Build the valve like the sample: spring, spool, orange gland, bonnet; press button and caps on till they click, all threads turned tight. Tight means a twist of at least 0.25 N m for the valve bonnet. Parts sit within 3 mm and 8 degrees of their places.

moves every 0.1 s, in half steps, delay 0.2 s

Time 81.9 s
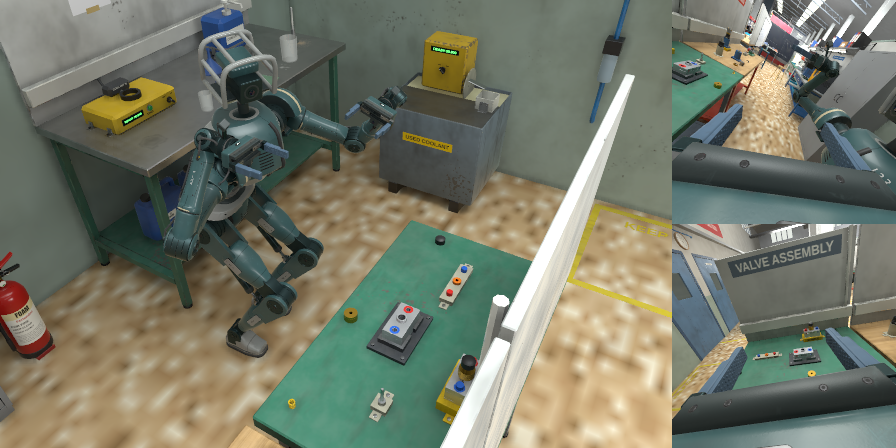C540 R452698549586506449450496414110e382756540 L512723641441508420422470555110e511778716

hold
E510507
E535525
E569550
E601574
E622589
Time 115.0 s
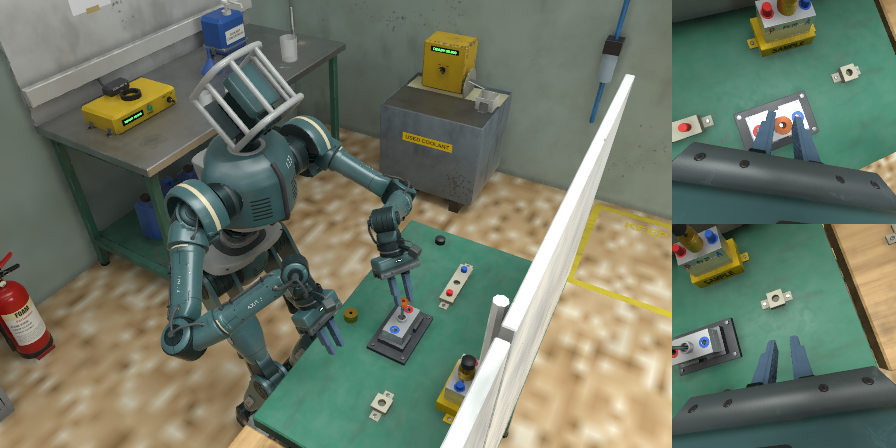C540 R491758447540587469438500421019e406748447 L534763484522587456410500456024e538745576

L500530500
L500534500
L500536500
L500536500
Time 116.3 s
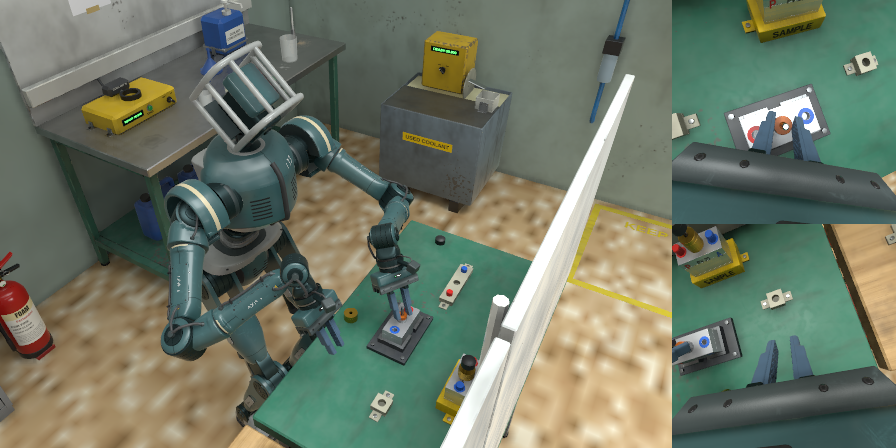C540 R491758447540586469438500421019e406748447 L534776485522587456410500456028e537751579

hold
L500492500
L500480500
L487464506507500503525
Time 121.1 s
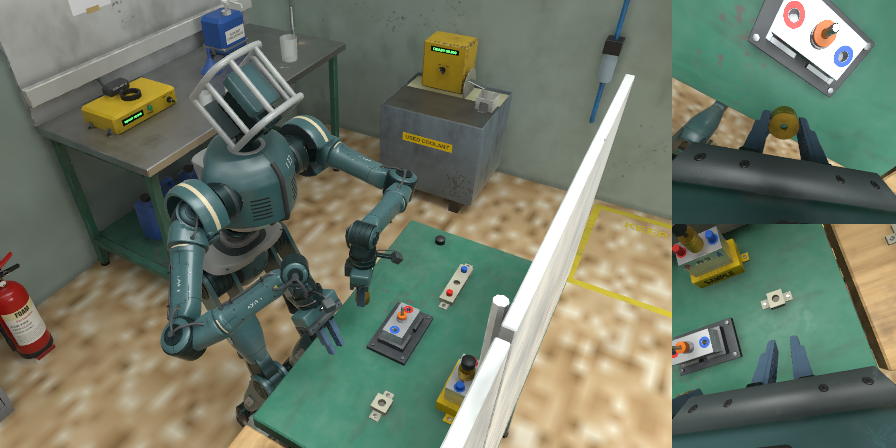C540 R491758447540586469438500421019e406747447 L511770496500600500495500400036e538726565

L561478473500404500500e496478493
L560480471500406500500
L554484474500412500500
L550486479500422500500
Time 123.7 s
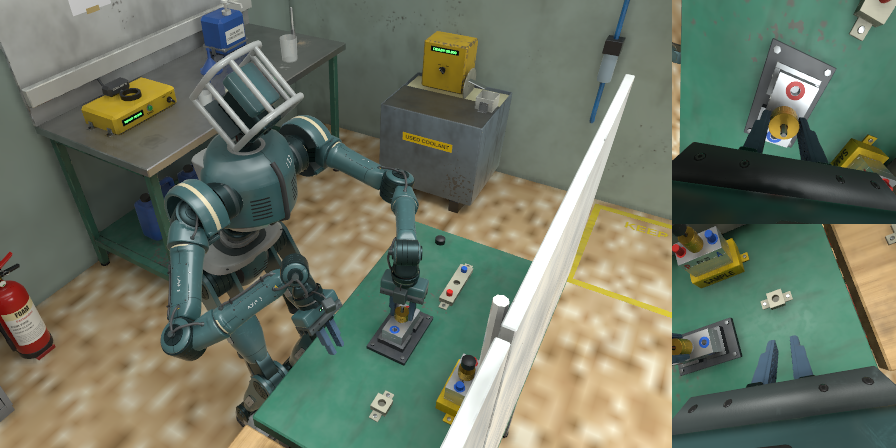C540 R491758447540586469438500421019e406747447 L533776486500600500592500461036e535726561

L500504500500546500500
L500504500500590500500
L500506500500614500500
L500504500500616500500
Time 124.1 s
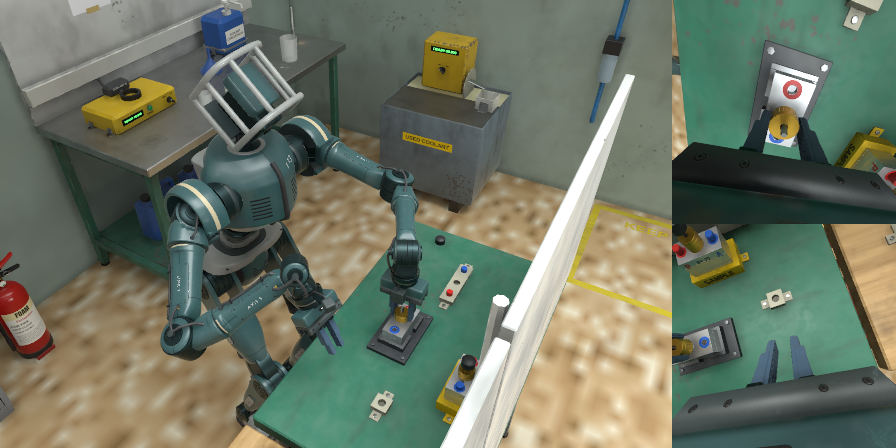C540 R491758447540586469438500421019e406747447 L533776486500600500582500443036e535726561

L500504500500616500500
L500504500500616500500
L500504500500616500500
L500504500500616500500
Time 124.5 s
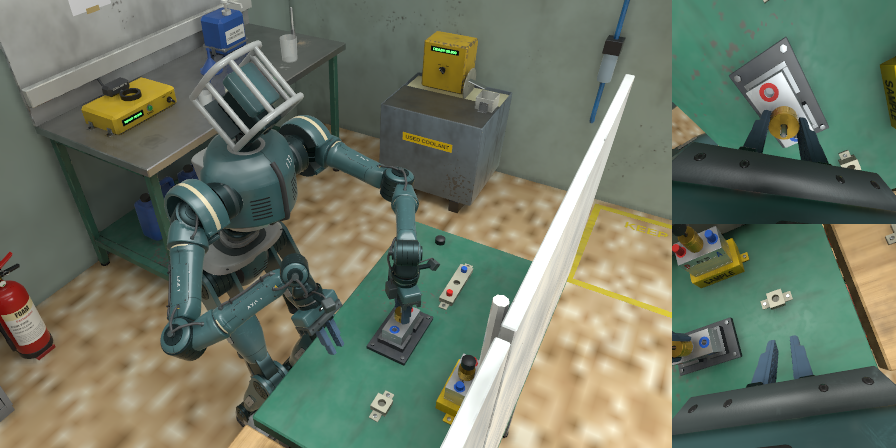C540 R491758447540586469438500421019e406747447 L533777486500600501505501400036e535724561

L500504500500616500500
L500504500498616501500
L500504500498616501500
L500504500498616501500
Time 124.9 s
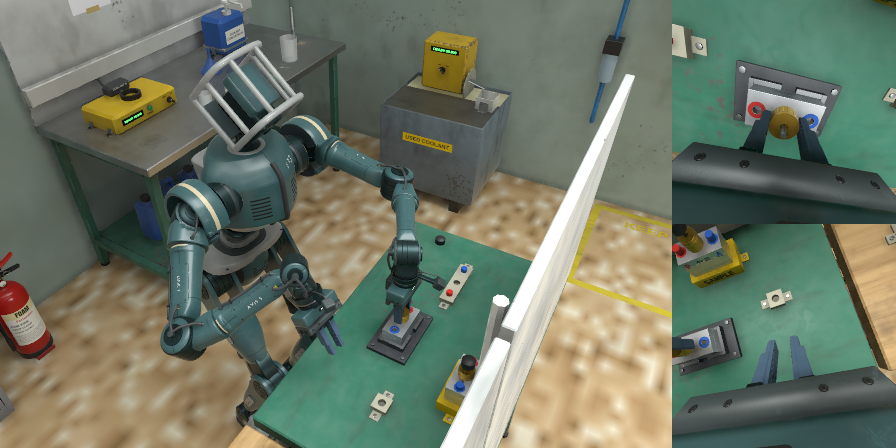C540 R491758447540586469438500421019e406747447 L533777486500600501431501428036e535723561

L500504500498616501500
L500504500500618500500
L500504500500616500500
L500504500500616500500
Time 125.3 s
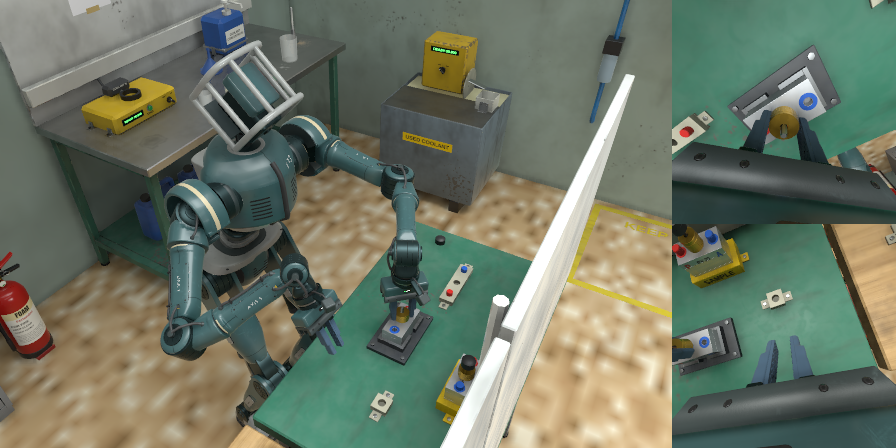C540 R491758447540586469438500421019e406747447 L533777486500600501400500501036e535722561

L500504500498616501500
L500504500498616501500
L500504500500616500500
L500504500500618500500
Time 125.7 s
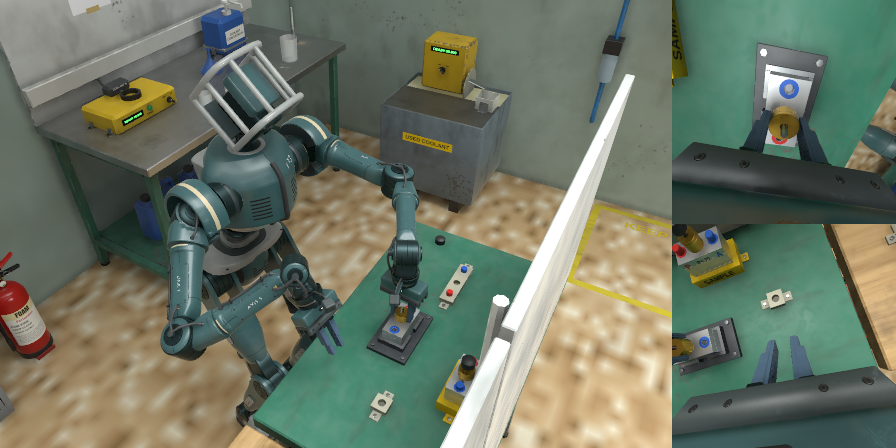C540 R491758447540586469438500421019e406747447 L533777486499600501425499566036e535722561

L500504500500618500500
L500504500500616500500
L500504500500616500500
L500504500498616501500
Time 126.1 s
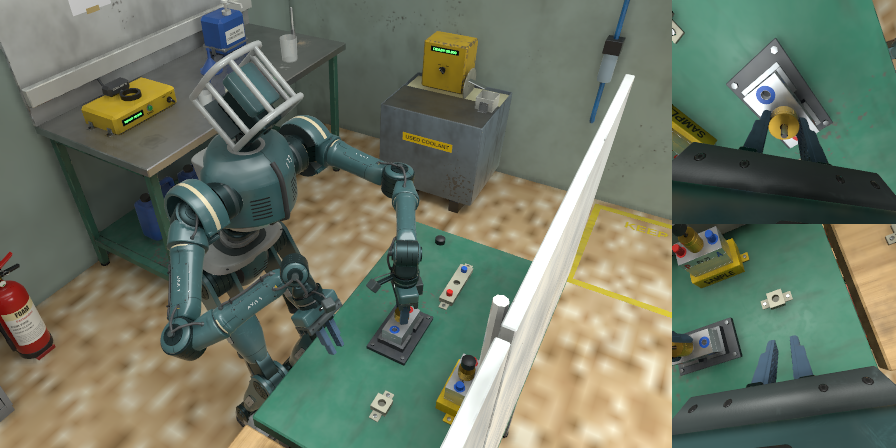C540 R491758447540586469438500421019e406747447 L533777486500600501508499600036e535721561

L500504500498616501500
L500504500498616501500
L500504500498616501500
L500504500498608501500
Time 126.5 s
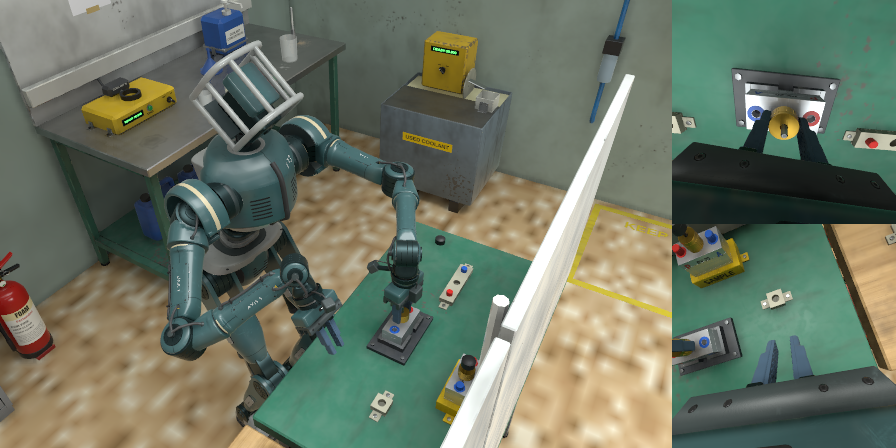C540 R491758447540586469438500421019e406747447 L533777486500600501578500562036e535721561

L500504500498572501500
hold
hold
hold
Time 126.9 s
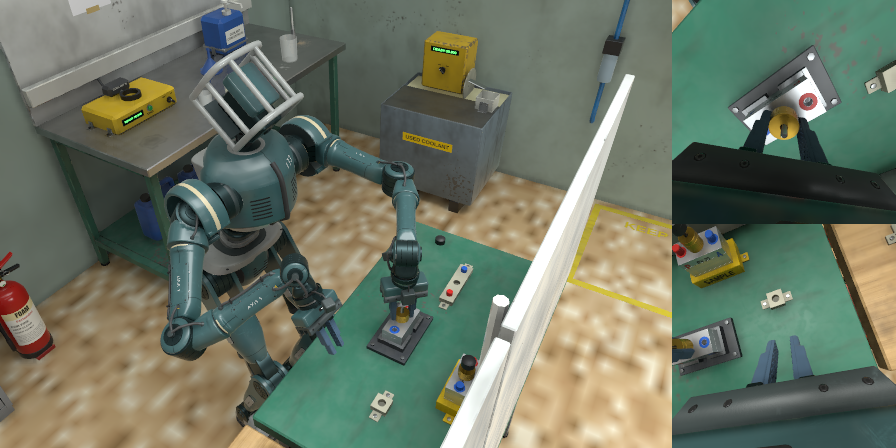C540 R491758447540586469438500421019e406747447 L533777486500600501599500516036e536720561

L500504500500456500510
L500504500500410500500
L500504500500386500500
L500500500500384500500
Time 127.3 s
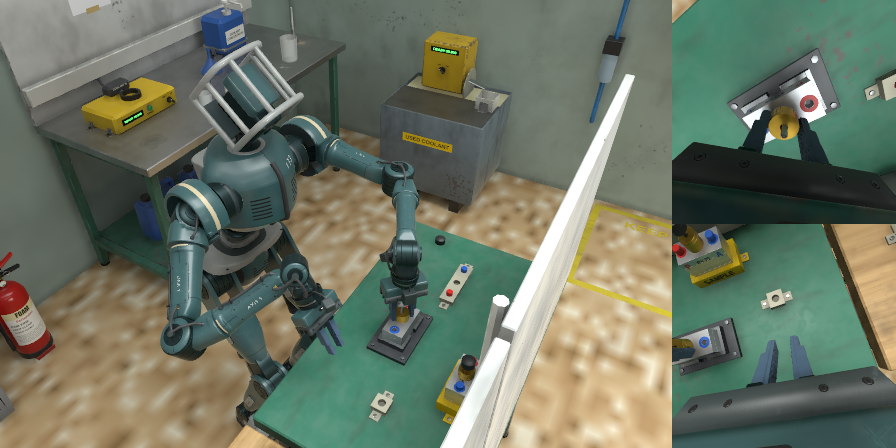C540 R491758447540587469438500421019e406747447 L533777487500600501590499544046e535721561

L500500500500382500500
L500500500500384500500
L500500500500384500500
L500500500500384500500
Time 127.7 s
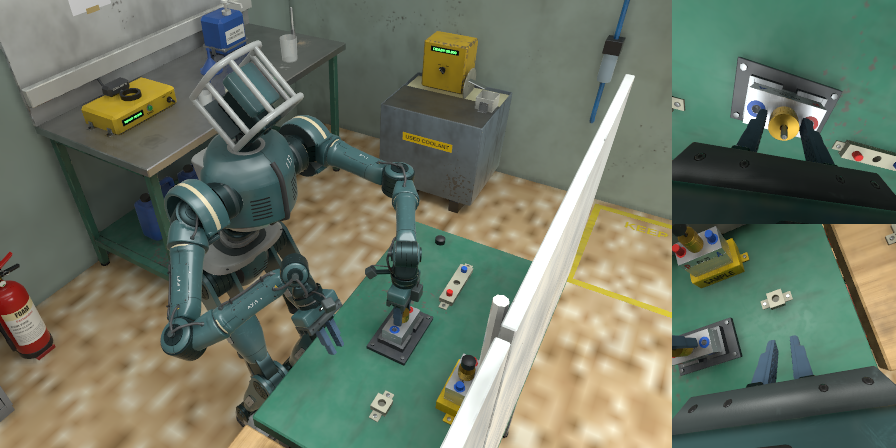C540 R491758447540586469438500421019e406747447 L533777486500600501528499596046e535721561

L500500500500384500500
L500500500500384500500
L500500500500384500500e499512498
L500500500500384500500
